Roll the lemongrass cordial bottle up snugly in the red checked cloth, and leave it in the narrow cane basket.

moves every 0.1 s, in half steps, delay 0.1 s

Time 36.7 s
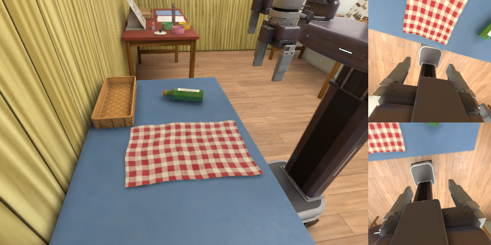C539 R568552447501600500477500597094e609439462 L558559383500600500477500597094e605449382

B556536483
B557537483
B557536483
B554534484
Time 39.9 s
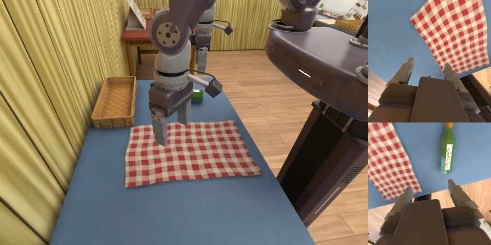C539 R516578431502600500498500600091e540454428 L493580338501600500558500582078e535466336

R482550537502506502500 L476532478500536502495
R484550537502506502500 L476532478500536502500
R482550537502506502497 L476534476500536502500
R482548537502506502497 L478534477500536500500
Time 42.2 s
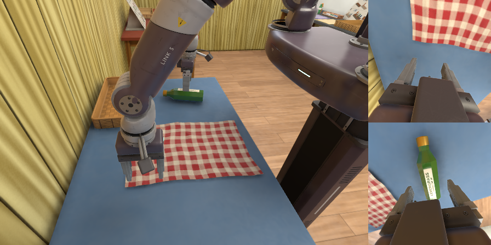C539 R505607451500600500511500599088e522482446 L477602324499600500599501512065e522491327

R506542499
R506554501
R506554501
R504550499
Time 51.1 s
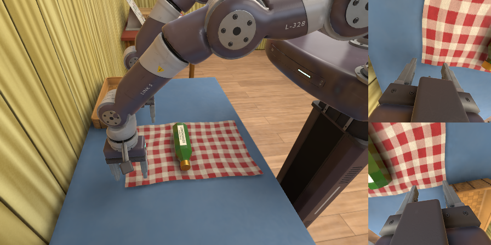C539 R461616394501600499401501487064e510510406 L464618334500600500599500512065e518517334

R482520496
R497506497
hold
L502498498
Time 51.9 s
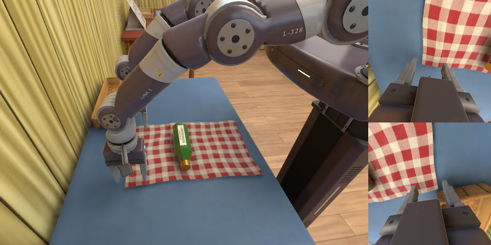C539 R456621393500600500401500487064e510522406 L464620334500600500599500512065e519519334

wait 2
R504498501
hold
R503500503500500500462 L502500500500500500461
R503502503 L502504500
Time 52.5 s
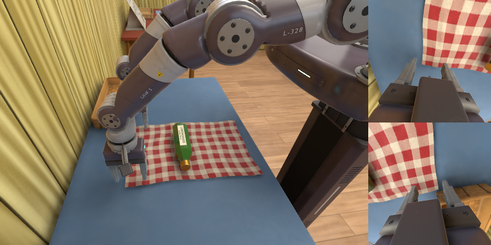C539 R456621393500600500401500487064e510521406 L464619334500600500599500512065e519518334

R501506504500500498500 L502506500500500498500
R501508504 L502506500
R503508505 L502508500
R503506505 L502508500
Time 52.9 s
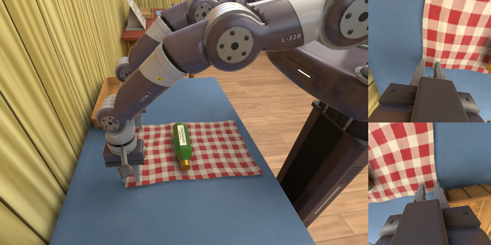C539 R456623394501600500401501487026e510524407 L464621334501600500599499512026e519521334

R501504504 L504506501
R502504502 L502504500
R504504501 L502504500
R504504501 L502504498
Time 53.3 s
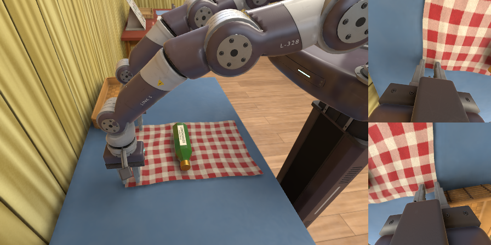C539 R456625395501600500401501487026e510526407 L463623334501600500599499512026e519524334

R504502501 L502502498
R504502501 L504502501
R504504501 L504504501
R504504501 L504504501
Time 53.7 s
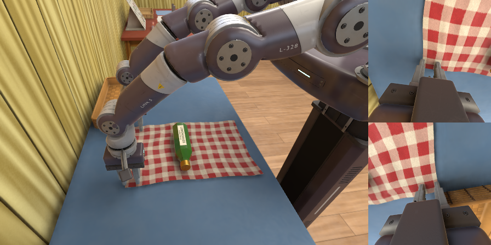C539 R456626395501600500401501487026e510527407 L463624334501600500599499512026e519525334

R502502500 L504504501
R504498501 L502496500
hold
hold
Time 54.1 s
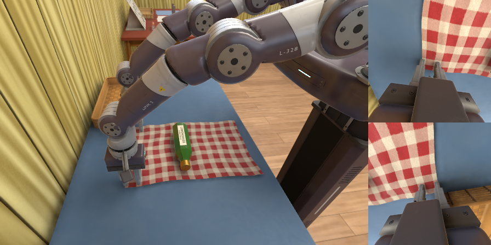C539 R456626395501600500401501487026e511528407 L464625334501600500599499512026e519527334

hold
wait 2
R502498500
L504500499
L504502499
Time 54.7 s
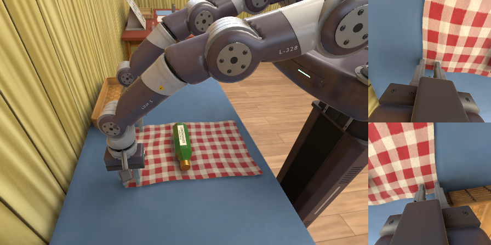C539 R456626395501600500401501487026e511528407 L463625334501600500599499512026e519526334

L504504501
L502504500
L502504500
L504498501
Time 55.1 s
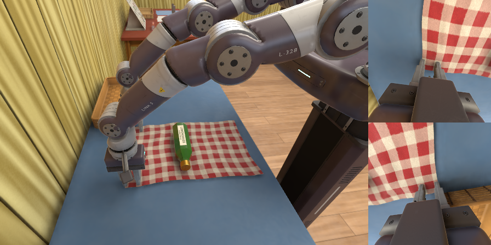C539 R456626395501600500401501487026e511528407 L463626334501600500599499512026e520528334

hold
hold
hold
hold
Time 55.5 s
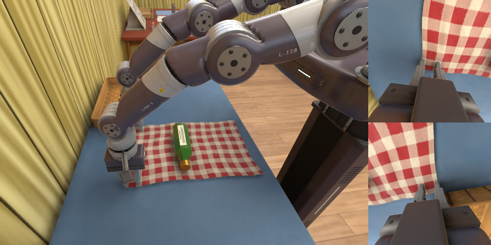C539 R456626395501600500401501487026e511528407 L463626334501600500599499512026e520527334

hold
R504502501 L502502500
R504504501500500500490 L504504501500500500490
R508504502 L508504500
R512504503500500500490 L512504501500500500492
R514504501 L514504501
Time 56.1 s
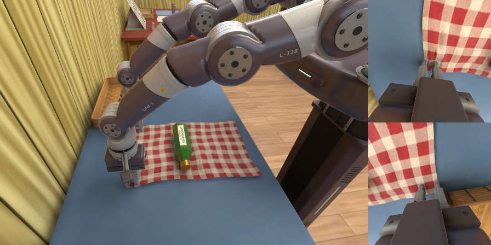C539 R456626395501600500401501487026e511529407 L464626334500600500599500512016e520528334

R516504501 L516504501500500500495
R518504502 L516504501
R516504503500500498492 L516504501
R512504503500500498492 L514504501500500498500
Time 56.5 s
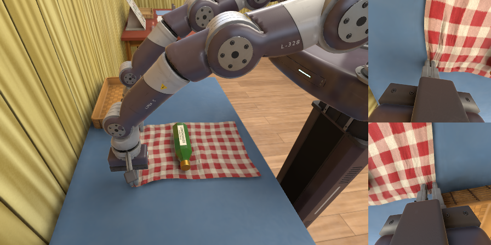C539 R458626395500600500401500487016e510525407 L465626334500600500599500512002e519524334

R508504502500500500493
hold
R506504501500500500495
hold
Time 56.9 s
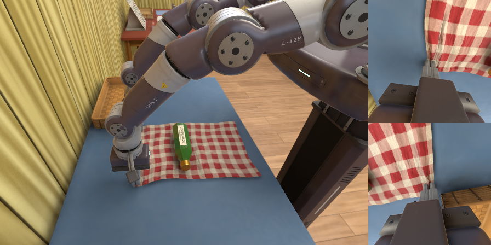C539 R459626395500600500401500487004e510524407 L466626335500600500599500512002e519523334

R506504501500500498500
hold
hold
R514478503 L514480501
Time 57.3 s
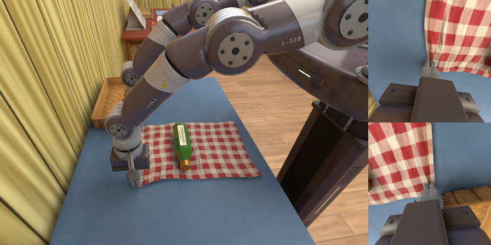C539 R459626395501600500401501487002e510524407 L466626335500600500599500512002e519523334

R526452504 L524454501
R546426506 L540428505
R568418509 L560420507
R585422512 L578424509
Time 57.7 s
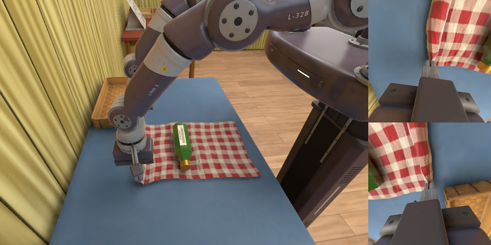C539 R463618396500600500401500487002e511510407 L471618335500600500599500512002e519510335

R597438513 L588436511
R603460514 L596454512
R607478515 L602472512
R609500515 L604494512
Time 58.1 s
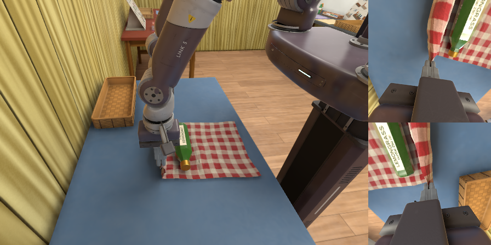C539 R483605398500600500401500487002e517487407 L488605337500600500599500512002e525488336

R607516515 L602510512
R597536513 L596528511
R579550511 L580544509
R548554506 L552550505
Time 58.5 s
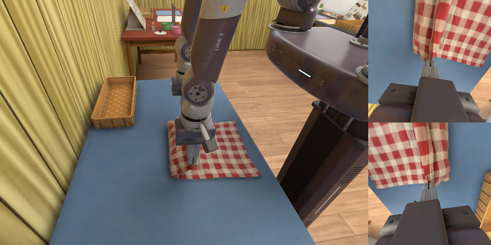C539 R505608401501600500401501487002e522484406 L509607340500600500599500512002e529482339

R516552503 L524550501
R494548501 L502546498
R486540499 L490538498
R490522500 L492520498
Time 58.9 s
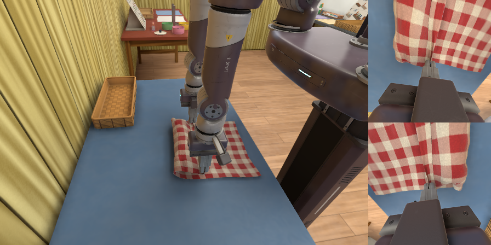C539 R510620401501600500401501487002e520493404 L516617341501600500599499512002e528491340

L498506500
hold
hold
hold
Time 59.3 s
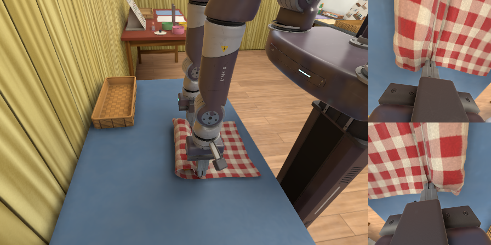C539 R508622401501600500401501487002e520496404 L515620341501600501599499512002e527495340

R504498501500500500512 L504498499500500500512
R510498502500500500524 L510496500500500500524
R514496503 L514494501
R518494504 L520494502
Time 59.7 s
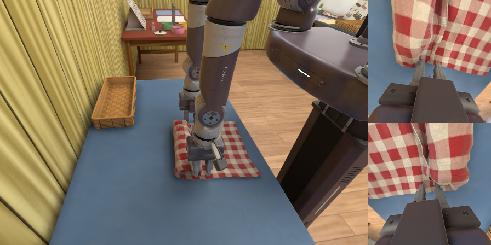C539 R509622401501600500401501487026e520496404 L515620341501600501599499512026e527494340

R530484504 L532488503
R544474505500500500513e523474499 L548480506500500500514
R568476509 L570482509
R587484513500500500518 L592490512500500500517
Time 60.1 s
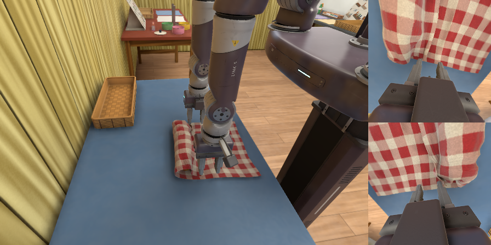C539 R515619402501600500401501487039e522493404 L521618342500600500599500512040e531491341

R597494515 L600498511
R597504515500500500509 L598504511500500498509
R595512514 L596510511
R589516515 L592514512
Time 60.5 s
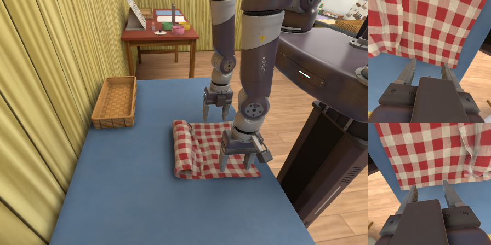C539 R534618405500600500401500487066e528491402 L542617344500600500599500512066e538490345

R573518512 L574516508
R554516508 L554514506
R530508504 L528508502
hold
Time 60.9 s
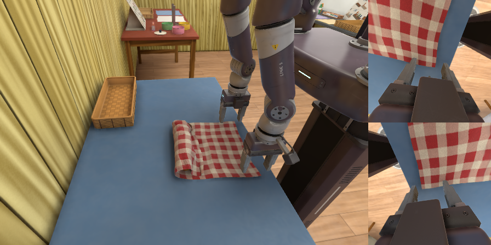C539 R550621407500600500401500487066e532498397 L557621346501600500599499512066e542496352

L502500500
R500500500
R500500500500500500460 L502500500500500502460
R500502498 L500502500
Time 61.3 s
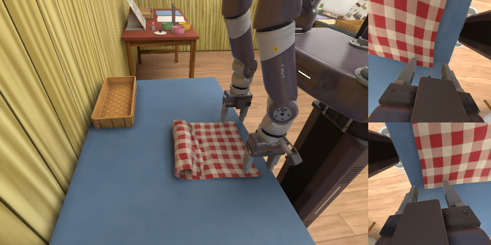C539 R551622408501600500401501487066e532498397 L558621346501600500599499512066e542496352

R501504494500500502500 L496504499
R503506495 L494506501500498502500
R503508495 L496508501
R501508494 L498508500500500500500
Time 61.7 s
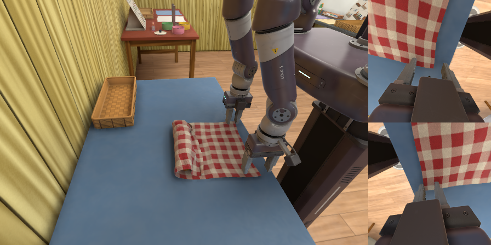C539 R551623407500600500401500487026e533499396 L557622346500600500599500513066e542497352

R501506494 L498506500
R503506497 L496506501
R503506497 L496506501
R503504497 L498504500
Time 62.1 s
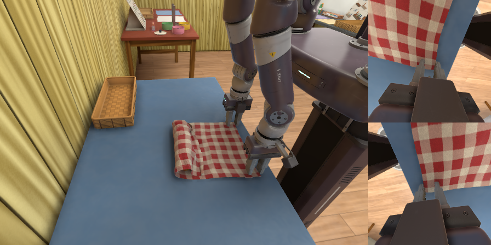C539 R551625406500600500401500487026e533501394 L556624346500600500599500513026e541499352

R500504498 L502504500
R500504500 L502504500
R502504500 L502504500
R502500500 L502496500
